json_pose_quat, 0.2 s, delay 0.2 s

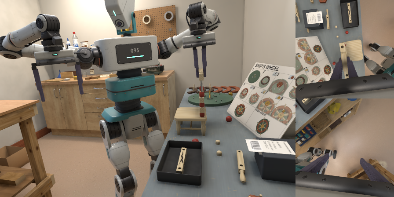R 285 -389 246, 0 0 -100, 0 -100 0, 128. L 462 158 259, 6 1 -100, -68 -73 -5, 17. Base. Camera 1090 -437 392, -86 44 -25, 48 87 -9
{"right": {"position": [0.285, -0.389, 0.246], "rotation": [0.001, 1.000, 0.000, 0.000], "gripper": 0.128}, "left": {"position": [0.462, 0.158, 0.259], "rotation": [0.014, -0.929, 0.369, -0.029], "gripper": 0.017}, "base": [0.000, 0.000, 0.000]}

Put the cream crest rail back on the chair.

{"left": {"position": [0.461, 0.158, 0.245], "rotation": [0.013, -0.929, 0.369, -0.029], "gripper": 0.000}}
